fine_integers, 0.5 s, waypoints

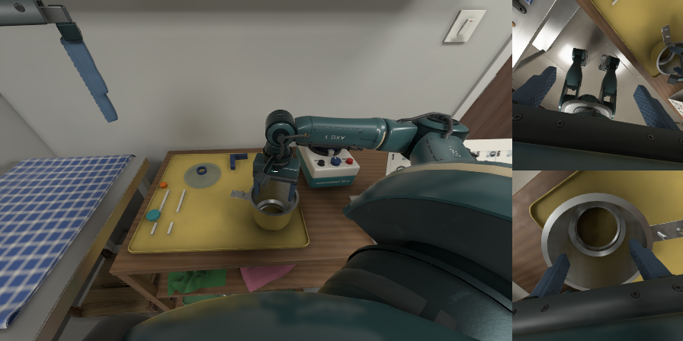R 359 -291 905, 0 0 -100, 75 66 0, 84. L 351 34 1225, 0 0 -100, 0 -100 0, 110. Base. Head -35 42. Camera 98 -48 1310, 61 -43 -67, -57 -82 0
35869,-29109,90499,12983,28579,29,8440,35092,3357,122534,31406,27,-5,11000,0,0,0,-6095,7328

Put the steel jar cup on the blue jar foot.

35898,-29184,85702,11707,29148,28,11000,35098,3343,122535,31408,27,-6,11000,7,8,4,-6086,7325
